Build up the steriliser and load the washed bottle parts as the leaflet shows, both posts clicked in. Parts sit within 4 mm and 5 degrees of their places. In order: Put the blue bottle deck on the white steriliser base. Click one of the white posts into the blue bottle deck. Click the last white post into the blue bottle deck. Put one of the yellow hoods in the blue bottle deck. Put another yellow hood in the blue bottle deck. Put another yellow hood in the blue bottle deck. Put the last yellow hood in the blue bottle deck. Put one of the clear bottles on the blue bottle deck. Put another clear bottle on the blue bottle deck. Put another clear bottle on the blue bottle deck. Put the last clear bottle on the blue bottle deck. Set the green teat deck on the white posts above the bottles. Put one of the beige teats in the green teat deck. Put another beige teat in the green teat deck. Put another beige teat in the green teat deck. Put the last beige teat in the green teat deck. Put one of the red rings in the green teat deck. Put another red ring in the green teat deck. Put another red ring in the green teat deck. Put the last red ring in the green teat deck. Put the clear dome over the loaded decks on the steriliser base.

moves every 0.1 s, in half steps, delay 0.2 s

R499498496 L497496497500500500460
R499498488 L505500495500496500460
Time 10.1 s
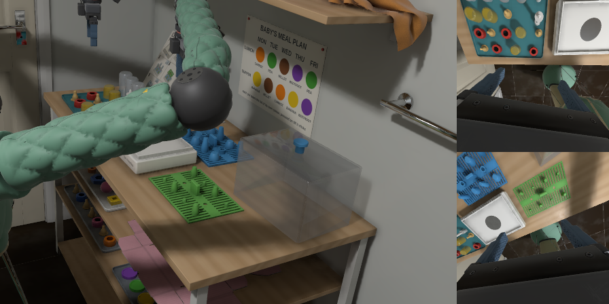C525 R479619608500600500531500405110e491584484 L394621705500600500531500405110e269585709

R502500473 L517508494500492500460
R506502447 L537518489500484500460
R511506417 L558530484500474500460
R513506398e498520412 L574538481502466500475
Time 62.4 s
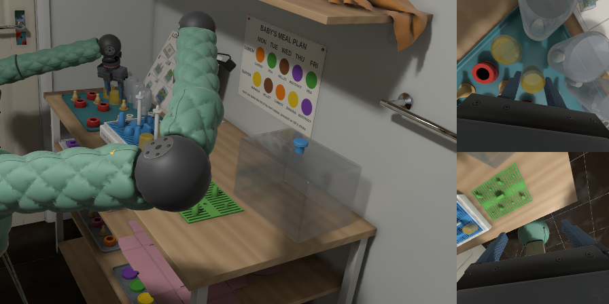C525 R486624556500600500531500405110e484597432 L404691766508598519593500463047e282671726

L499464488500502500500
L503444469500506500500
L508430447500508500500
L511432424500512500500
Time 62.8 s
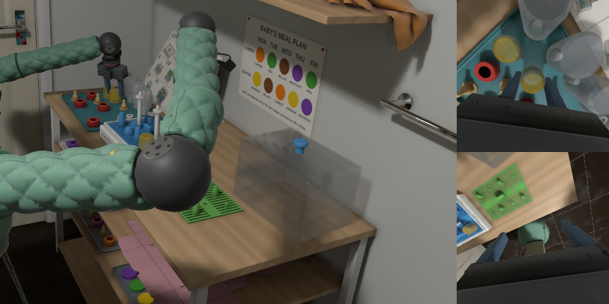C525 R487624556500600500531500405110e484597432 L404686765508598519592500462047e282669727

L513442405500516500500
L515456396500518500500e511470510
L518466391498520500500
L519470387498520500500
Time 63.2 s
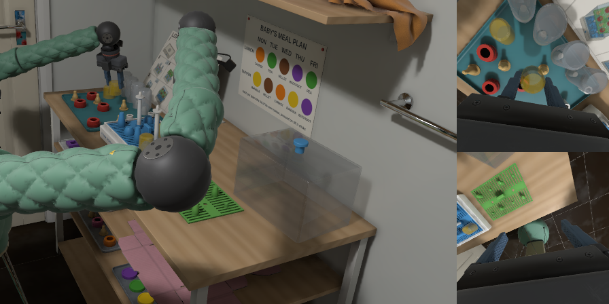C525 R487624556500600500531500405110e484597432 L406674750510598519589500454047e284667728

L519470389498520500500
L521468386498520500500
L523470388498520500500
L525470389500520500500
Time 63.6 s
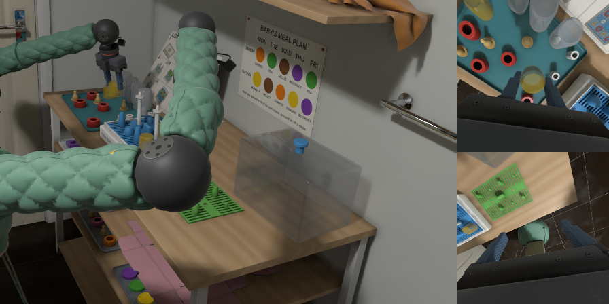C525 R487624556500600500531500405110e484597433 L410668727512598518581500442047e288661730

L525470387500520500500
L527470389498520500500
L532472392498518499500
L536478391498520499500e565388505
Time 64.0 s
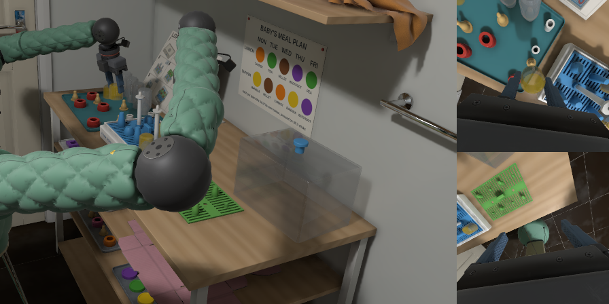C525 R487624556500600500531500405110e484597433 L417661701514598516571501429047e297641734

L540486392498520500500e571386504
L546498397498520500500e582386497
L549510404498518499500e585396493
L544534424498516499500e578422490
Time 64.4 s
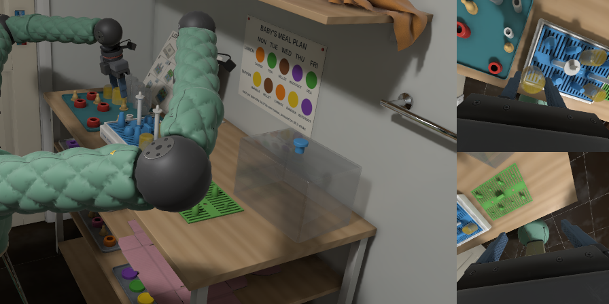C525 R487624556500600500531500405110e484596433 L425658678516598513560501420047e312618735

L535552447498512499500e566454493
L520550471e547482497
L507536488500502498500e527496500
L501518496e516500500
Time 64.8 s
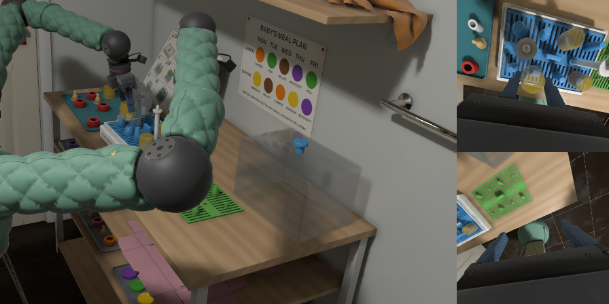C525 R487624556500600500531500405110e484596433 L434666664517598511552500414047e324607734

hold
hold
hold
L500508500
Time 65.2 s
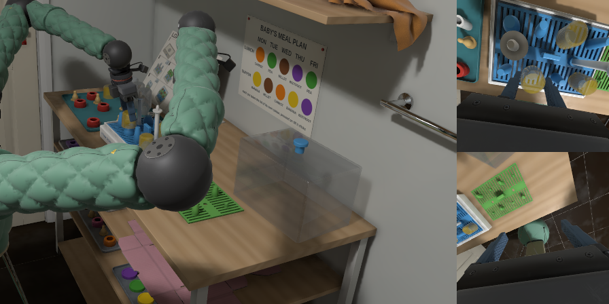C525 R486624556500600500531500405110e484596433 L434670663518598511551500414047e325607734

L500518500
L500526498
L500526498
L498518499
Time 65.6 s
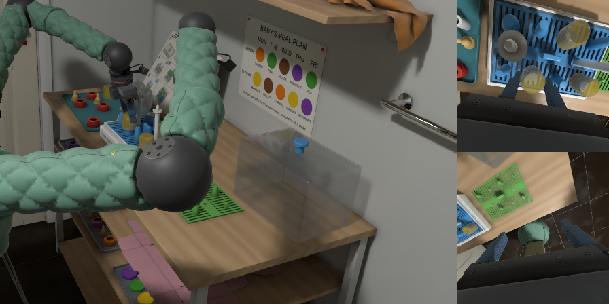C525 R487624556500600500531500405110e484596433 L434673663518598511551500414047e325608734

L498508499500500500514
L500502498
L500498498
hold
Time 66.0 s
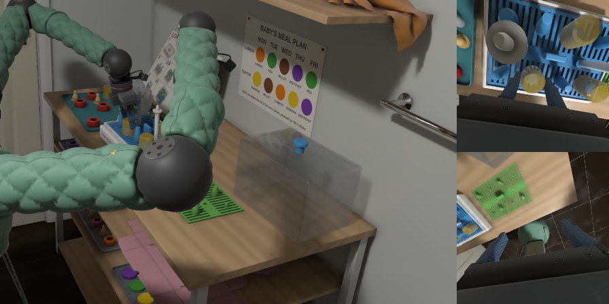C525 R487624556500600500531500405110e484596433 L434677664518598511551500414061e326609734

L498494499
L498482499
L500464498500500500507
L496440499e501484494
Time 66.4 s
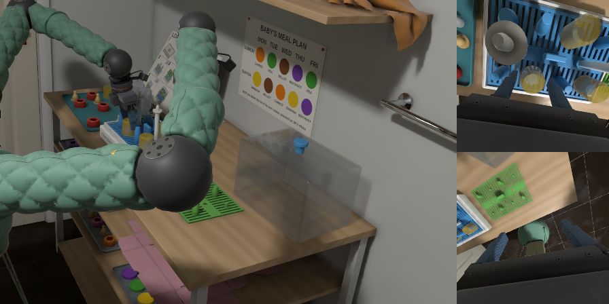C525 R487624556500600500531500405110e484596433 L434677664518598511551500414061e325609734

L491422504e491490496
L476432522500500502500e471512501
L461454544499500502500e448546506
L450480567497500505500e432580510
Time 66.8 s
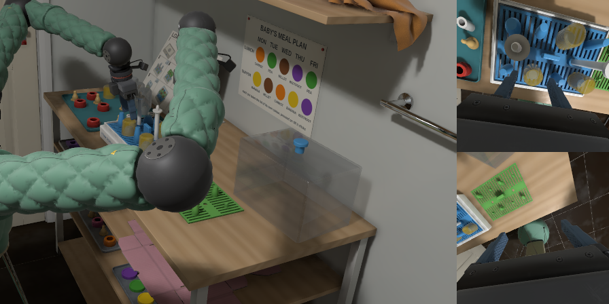C525 R487624556500600500531500405110e484596433 L434666664518598511551500414061e323607734

L446498585497500505500
L446508595499500504500
L452510595499500506500
L458512594499500506500
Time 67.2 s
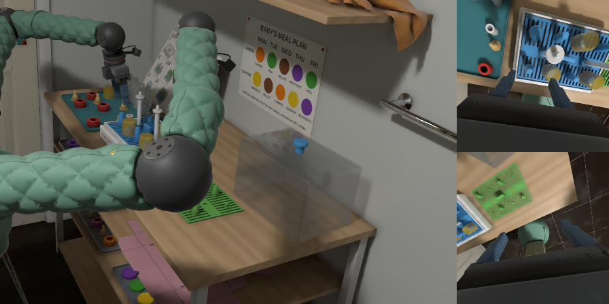C525 R486624556500600500531500405110e484596433 L422661681516598508551499414068e303631735

L463518595499500504500
L464522599499500506500
L466522600499498506500e464560486
L468520600499498504500
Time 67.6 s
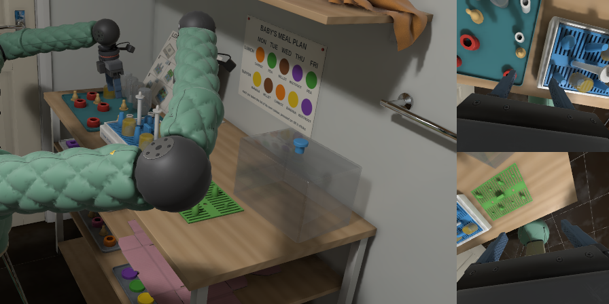C525 R487624556500600500531500405110e484597433 L414665702512599506551499414068e292653733

L468520602499500504500
L472520601499500506500
L474520601
L473522603501500504500e488514493
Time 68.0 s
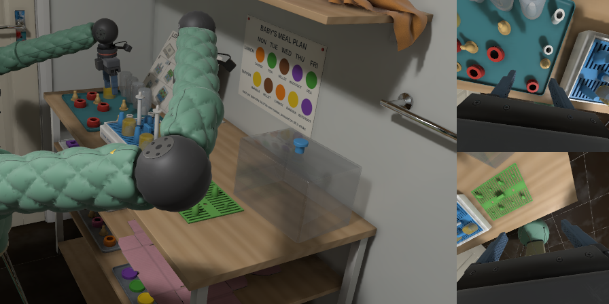C525 R486624556500600500531500405110e484597433 L408669721509599504551499414068e287662730

L475520602499500504500
L475520604499500506500
L477520604499500506500
L479520604
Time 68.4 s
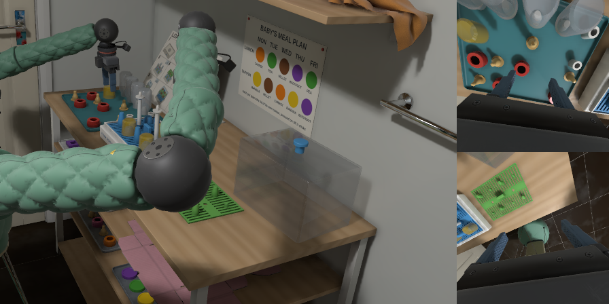C525 R486624556500600500531500405110e484597433 L402675746506600502551499414068e284668727

L481518601501500504500e506476507
L480518599501500504500
L481516587499498504500
L487512567
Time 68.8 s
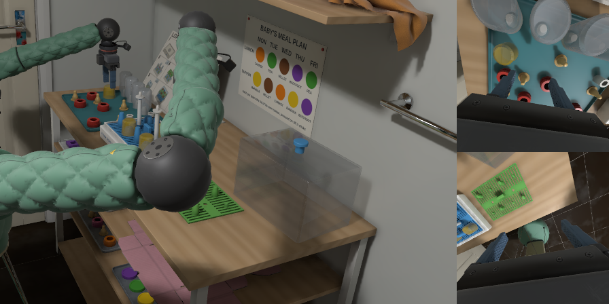C525 R487624556500600500531500405110e484597432 L397680768502600500551499414068e284666728

L493506541502500501500
L496500517
hold
hold
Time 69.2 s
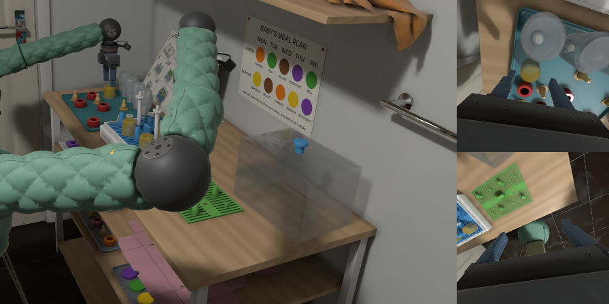C525 R487624556500600500531500405110e484597432 L395683780501600499551499414068e285664729

hold
L498508499
L498520500
L498530499
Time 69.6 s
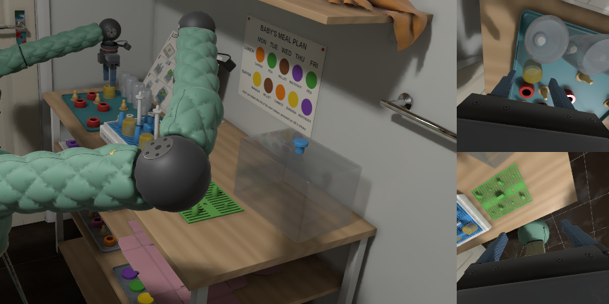C525 R486624556500600500531500405110e484597432 L395683781500600500551500414068e285664729

L498530499
L498522499500500500500
L500510498
hold
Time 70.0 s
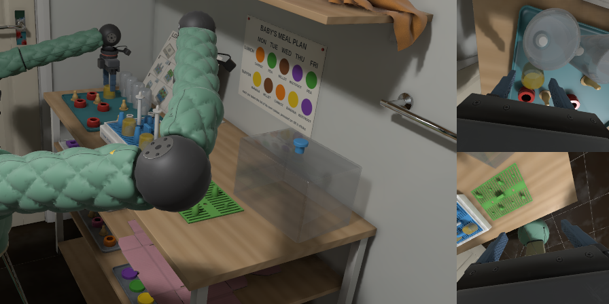C525 R487624556500600500531500405110e484597432 L395690781500600500551500414068e284666728

hold
L497496497500500500460
L498496499500500500460
L500496498500500500460
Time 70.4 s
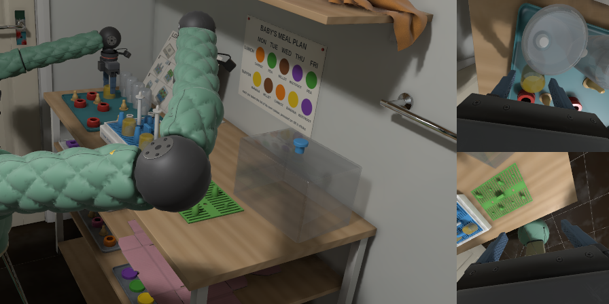C525 R487624556500600500531500405110e484597432 L395691781500600500551500414068e284667728

L500496498500500500460
L499494496500500500490
L499482496500500500490
L502468491500500500490
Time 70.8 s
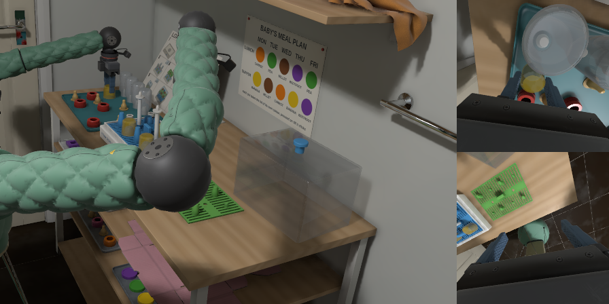C525 R487624556500600500531500405110e484597432 L395691781500600500551500414047e284666728

L513454474e512470509
L522446454e515466511
L535446432e517460512
L542456418
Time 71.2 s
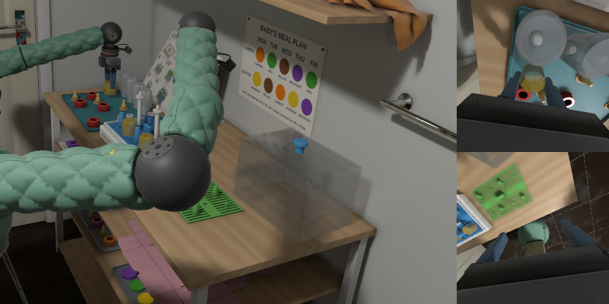C525 R486624556500600500531500405110e484597432 L397684778500600500551500414047e285665729

L547462411
L547466413
L549472411
L550476406
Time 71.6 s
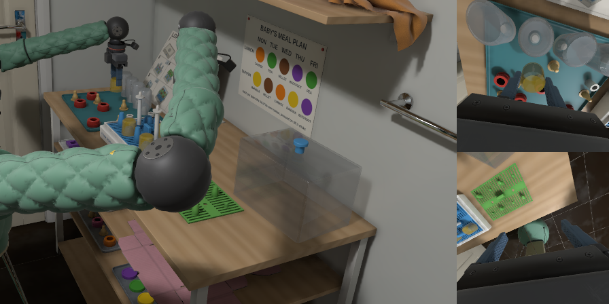C525 R487624556500600500531500405110e484597432 L406675761500600500551501414047e288658731

L549480404
L550480406
L552482406
L550482408
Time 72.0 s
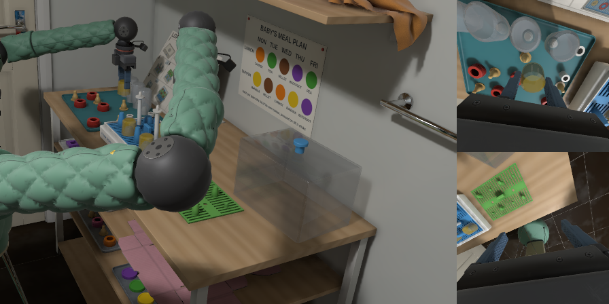C525 R487624556500600500531500405110e484597432 L419671739500600500551501414047e296645734

L550482408
L550482406e561422506
L550482406e566422503
L550484406e572422500
